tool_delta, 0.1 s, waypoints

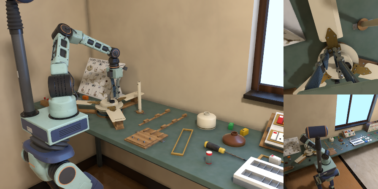R -189 582 1774, 0 100 1, 74 0 -67, 17. Base. Camera 689, -1 31 95, 100 3 0

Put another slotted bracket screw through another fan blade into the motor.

R491535480500499500503
